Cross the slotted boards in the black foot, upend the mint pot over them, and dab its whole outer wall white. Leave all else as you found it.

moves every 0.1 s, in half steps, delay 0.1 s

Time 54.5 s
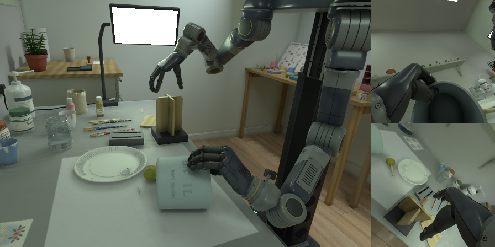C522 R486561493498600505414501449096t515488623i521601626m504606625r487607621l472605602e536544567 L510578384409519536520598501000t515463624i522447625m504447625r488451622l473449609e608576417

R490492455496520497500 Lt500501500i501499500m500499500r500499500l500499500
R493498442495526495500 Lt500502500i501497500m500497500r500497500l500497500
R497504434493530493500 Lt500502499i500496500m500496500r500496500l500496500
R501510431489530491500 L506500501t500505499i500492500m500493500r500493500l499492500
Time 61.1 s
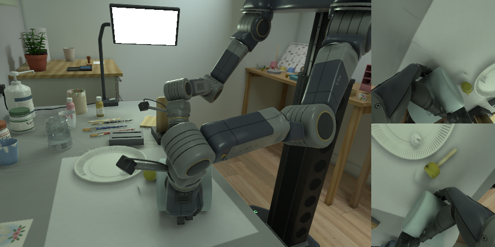C522 R497592392506536407501593536096t515485622i521608623m504609624r487608621l472605602e528560498 L498591373495536593495407536096t515513623i521391623m504390624r487391621l472396602e568548374

Rt501504501i500498501m500495502 Li501504502m501506502r500503501
Rr500497501 Lt501498501m500507502
Ri500497501m500494501 Li500506502
Rt500505502m500493502 Lm500508502r500503501
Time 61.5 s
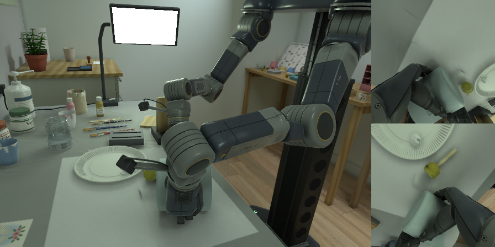C522 R497592392507536407501593536096t515485622i521608623m504609625r487608621l472605602e528560498 L498592373495537593495407536096t515514623i521393624m504391625r488392621l472396602e568548374

Ri500496501r501496501 Lt500497501i500505502r500503501
Rt500506502m500493501 Li500505502m500508502r500503501
Rt500507502i500495502m500492501
Rt500512503i500488503m500493501r500497501l500496502 Lt500490503i500507502m500507501l500504502
Rt500511503i500489503m500495501l500494503 Li500506502m500505501r500502500
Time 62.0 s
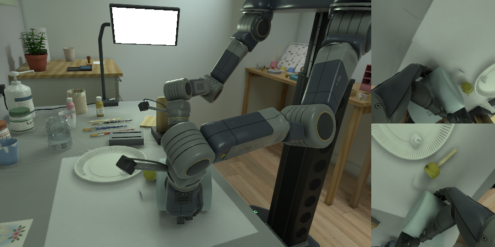C522 R497592392507536407501593536096t515486622i521607624m504608625r488608621l472603603e528561498 L498592373495536593495407536096t515513623i521393624m504391625r488393622l472397603e568548374

Rt500510503r500498501 Lt500491503
Ri499491503 Lt500492502
R503488494496500502500 L502492516t500493502r500503501
R503466496495500507500 L502470516503502506500r500504501e508502497
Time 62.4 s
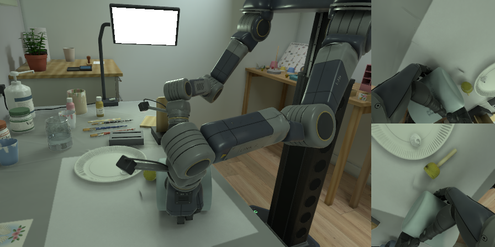C522 R497592392506536407501593536096t515486623i521608623m504609625r487608621l472599605e528561498 L498591373495536593495407536096t515511623i521392623m504390625r488392621l472400604e568548374

R506442499492502513500 L501444520500504514500e516508496
R507426511489506524500 L500426530497506525500
R509422523490508532500 L500420544496508533500
R509424535489508536500 L499422557496510535500
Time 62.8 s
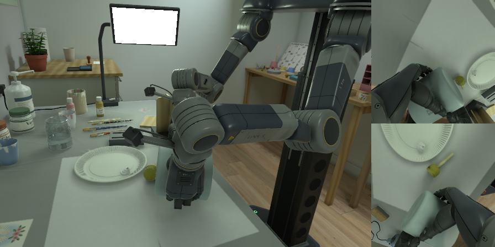C522 R497579396498533406487594533096t515487623i521608623m504610624r487609621l472599605e530563502 L498578377492539592511409539096t515511623i521391623m504390625r488391621l472400604e573553375

R506428546489508538500 L499428567496512535500
R503434554491510538500e529522539 L496432575499512536500
R504436560493510537500t500507502i500489503m500493501r500496501e533522538 L494436581501512536500
R505440566493508537500e543524537 L495440585501512536500
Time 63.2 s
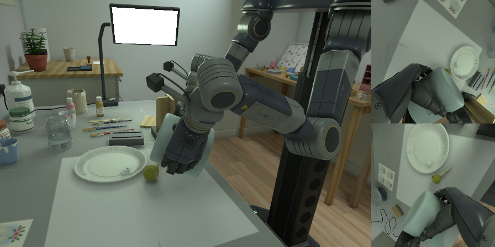C522 R497566408483526405465588531096t515487623i521608623m504610624r487609621l472599605e537568510 L497564389489540591537417541096t514512623i521391623m504390625r487391621l472400604e577558380

R505442570493508537500 L498444591501514536500
R503444572495510537500 L498446595501514538500t502495502
R504446576495510537500 L497448597503512538500
R502448580497508539500 L497452599505512536500
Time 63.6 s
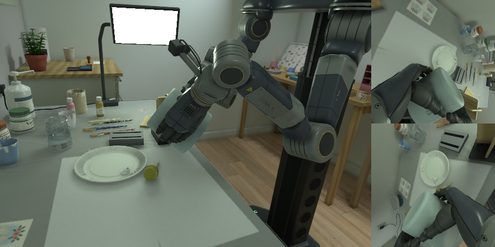C522 R496555425470519406445577533096t514486622i521608623m503609624r487609621l472599605e552574518 L495553406485538591561431539096t514512623i521392623m504390625r487392621l472400604e579564387

R503450582499508538500 L497454603505514536500
R503452582499508536500t502508503m501493502 L498456605505514536500
R503454584501508536500 L498460605507512535500e514516530
R503458584503506536500 L498464607509512535500
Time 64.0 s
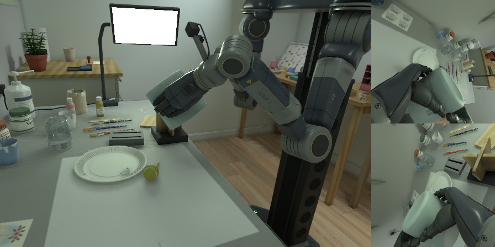C522 R496547442461512409431562537096t514486622i521608623m504609624r487608621l472599605e573576520 L494545423483533593578447533096t514512623i521392623m504390625r487392621l472400604e581567393

R501460587505506536500 L500466607508512533500
R501462589505506536500 L500470609510510533500t503494502
R501466589504504534500 L498474611510510533500
R501470585506502531500 L500478609512508531500
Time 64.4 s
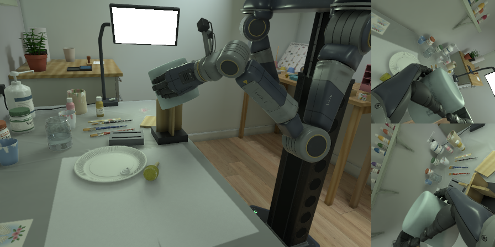C522 R495539464454506412419539545096t514487623i521608623m504609625r487608621l472599605e605567518 L492537446481523596592469525096t514513622i521392623m504391625r487393621l472400604e585571402

R500474581508502531500 L501482603512508527500
R499480573508500527500 L502488595511506525500
R501486566507500523500 L501494589511506523500
R502492560505498524500 L503500584511506521500
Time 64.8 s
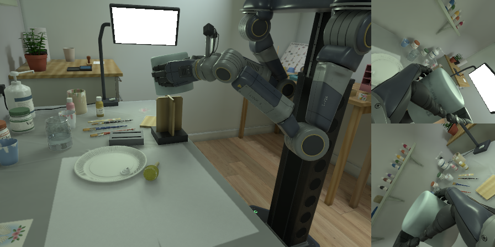C522 R494536480451503413415522548096t515487623i521608623m504609625r487608621l472599605e612562523 L491534461480514597596483522096t514513623i521393624m504391625r487393621l472400604e588572406

R501500554507498521500 L504508578511504519500
R502508544507496519500e503456613 L505518570510504517500
R502518534506496517500e487438645 L506526558508504515500
R502526518504496514500 L505534542508504513500
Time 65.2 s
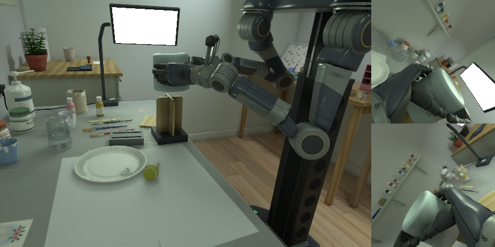C522 R494538493451501413413507549096t515487623i521608623m504609625r487608621l472599605e616554540 L491537474479505598598495521096t514514622i521393624m504391625r487393621l472400604e592574410

R501524504503496510500 L506532528505504509500
R501512494503496506500 L506518517503504506500
L507502511502504502500
hold
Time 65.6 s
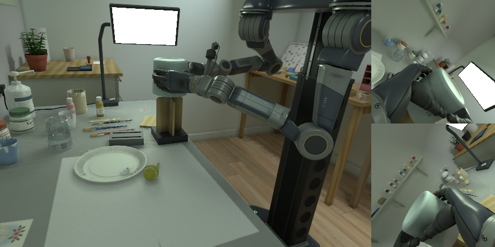C522 R493543496450501413413501550096t514486622i520607623m504609625r487608621l472599605e608541565 L490543478479501598598500521096t514514622i521393624m504391625r487393621l472400604e596575411

hold
R503516490 L506520513
R503540490 L506546513502504500500
R503558490 L506562511
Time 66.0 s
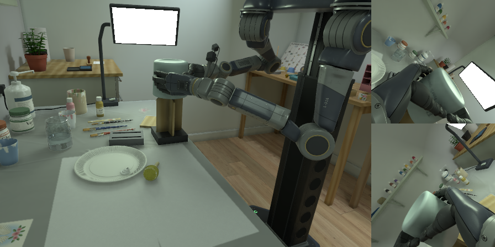C522 R493547496450501413413501550096t514486622i520607623m504609625r487608621l472599605e605539570 L491547477479500598598499521096t515514622i521393624m504391625r487393621l472400604e598575412

R505564489500496502500 L506568511
R504568487 L507572511
R504570487e455512514 L507572511
R504568487e457514510 L507572511
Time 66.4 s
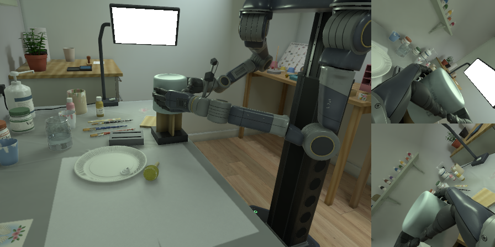C522 R493563496450501413413501550096t515486622i520607623m504609625r487608621l472599605e596540574 L491563477479500598598499521096t515514622i521393624m504391625r487393621l472400604e602575413

R505564489e462518503 L507568511
R505550489e470518500 L507552511
R504532487e478514499 L506534511
R504520487e482510498 L505522509
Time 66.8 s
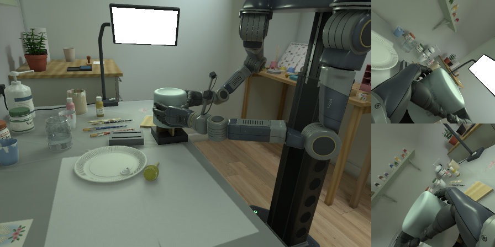C522 R493575496450501413413501550096t514486622i520607623m504609625r487608621l472599605e591543574 L491575477479500598598499521096t514514622i521393624m504392625r487393621l472400604e602575414

R504514487e484508500 L507518509t504492503i500505502r499503501
R502506488 L506510511
R503500490
L506502511
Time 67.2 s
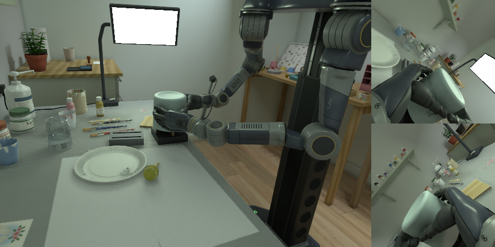C522 R493577496450500413413500550096t516486622i521607623m504609625r487608621l472599605e590544574 L491577477479500598598500521096t516514622i521394624m504392625r487394621l472400604e602575414

Rt499507502m499494501r501498501 Lt501492503r500503501
Rt499506502i500493502m499495501 L505502509t500494502i499503501m500503501r500502501
R506498499t500502501i500498501m500499501r500499500 L504502501t500498500i500501500m500501500r500501500
R508498513t500501500i500501500m501500500r499500500l500501500 L502502488t500501500i501500500m500501500r500499500
R508498527 L498502472i500499500m500501500
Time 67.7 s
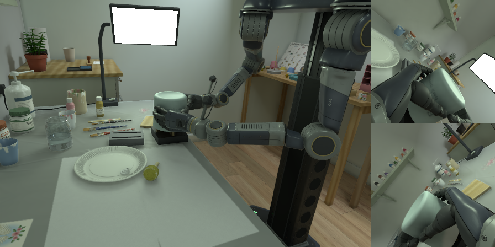C522 R494577497451500413413500549096t516486622i521607624m504609625r488607621l472599605e589542575 L491578476480500598598500520096t516514622i521395625m504392625r487394621l472400604e602575414

R507498541 L495500458i500498499m500499500
R510498543i500502499l500501499 L494498454m499500500l500498499
R509498537i499500500m499499500l500504498 L497498458t499498500m500501500l500497498
R507498521i500499500m499498500r501499500l500507496 L499498474
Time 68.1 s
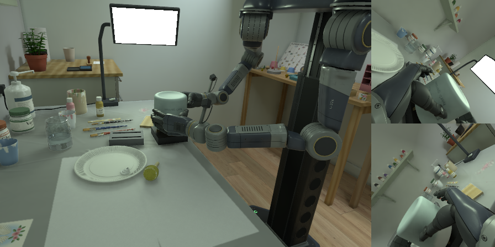C522 R495577506452501412412500548096t516487622i521607624m504608625r487608621l472600605e589535580 L489578467480500598598499520096t516514622i521394624m504393625r487393621l472398603e602575413

R503498508t499501500i500499500l500506497 Lt499498500i500501500
Ll500500501
R502498500t500501501
Rl500499500
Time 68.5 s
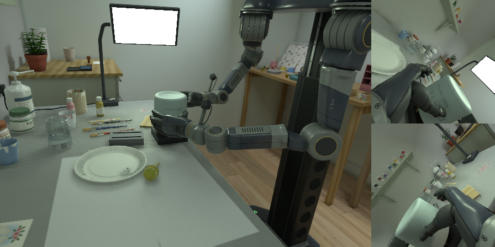C522 R495577507452500412412500548096t515488623i521606624m504607625r488607621l472605602e588535580 L489578466480500598598499520096t515512622i521395624m504393625r487393621l472397603e602575413

Lr500501500l500498499
R504498498 Ll500498499
R503500496
hold
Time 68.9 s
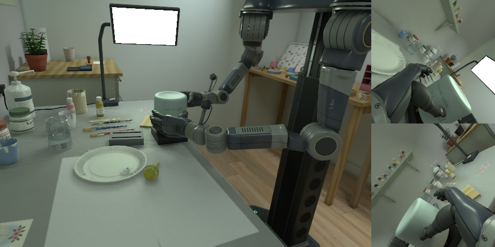C522 R496577507452500412412500548096t516488623i521606624m504607625r488607621l472604602e589535580 L489578466480500598598499520096t515512622i521395624m504393625r487394621l472395602e602575413

hold
R504498499
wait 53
R502494500504502501500t500503501i500498501m500498501r500499500l500494504 L505498493
R503478508515504506500t499513502i500485502m500490501r500491500l500473508 L516496470498498502500
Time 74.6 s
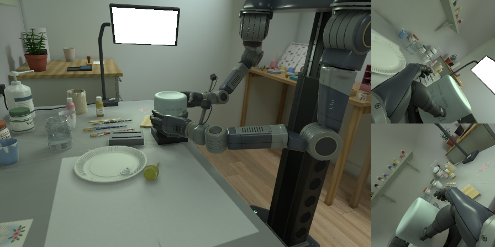C522 R496577507451501413413499549096t516489623i521606624m504606625r488606621l472603603e589535580 L489578466480500598598499520096t515512622i521395624m504393625r487394621l472396602e602575413

R502456514528508513500t499515501i500483501m500487500r500488500l500486506 L531490442497494504500
R503436520540510515500t500512500i500487500m500489500r500488500l501498501e583484473 L547486415497490504500
R503420520546512514500t500508500i500489500m500489500r500488500l501498500e604490450 L557484398496488502500
R500410516550514512500t500511500i500487500m500488500r500488500l501486500e599496439 L562482389494488501500
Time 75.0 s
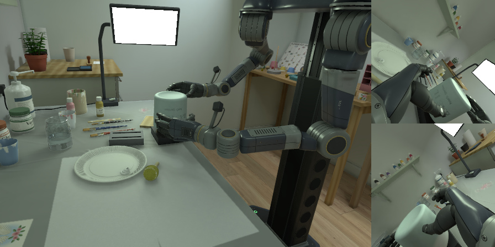C522 R495565511444520419417478551069t515505625i521587625m504591626r488591622l473589609e605532574 L498575449474502596596502526096t515512622i521395624m504393625r487394621l472396602e613575420

R497410504547512508500t500512500i500488500m500488500r500488500l500487500e583514427 L562482389492486501500
R494422483540508501500t500510500i500488500m500488500r500488500l500489500 L560484391494486501500
R491440461534506498500t500509500i500489500m500488500r500488500l500495500 L560484391494484499500
R491460443530504496500t500509500i500495500m500488500r500488500l500495500 L562482391492484497500
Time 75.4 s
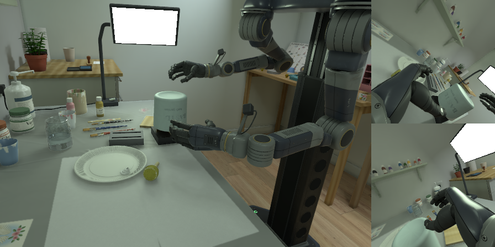C522 R494549509439542433421460547039t515518625i521570625m504575626r488575622l473572609e620543552 L511572425462508592593504537096t515512622i521395624m504393625r487394621l472396602e620573428

R489476435529502494500t500509500i500496500m500494500r500495500l500497500 L564482391491484495500
R487488433527502492500t500505500m500496500r500496500 L564482391493482495500
R488498435523500489500t500502499 L565482393491480493500
R489506435521498489500t500502500 L565480395491480493500
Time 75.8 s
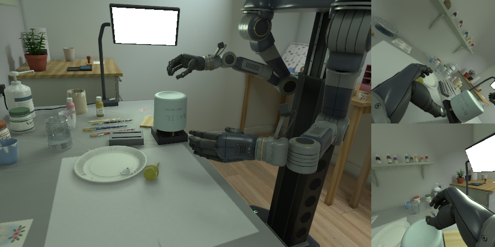C522 R491547495440557444420455540026t515526625i521566625m504567626r488568622l473569609e614560524 L525569401450516585586502550096t515512622i521395624m504393625r487394621l472396602e618573432

R491510431521498489500t500501500 L565480397491482493500
R487518419522496485500 L567480396491482491500
R486524407524494483500 L567480396489480489500
R484532395526490481500 L567478396489480489500
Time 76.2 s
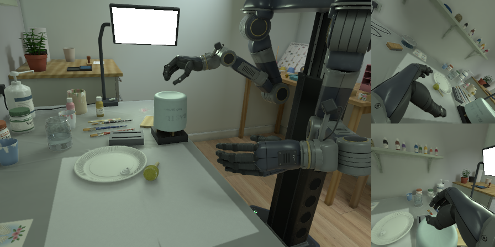C522 R489550480447570452415457532024t515527625i521566625m504567626r488567622l473569609e604567519 L537566381441524577579500561096t515512622i521395624m504393625r487394621l472396602e613574429

R483540387525488479500 L564478403491480491500
R483546387523488479500 L552484423491484493500
R484552389521488479500 L537488447493490495500
R484558393518486480500 L521492473
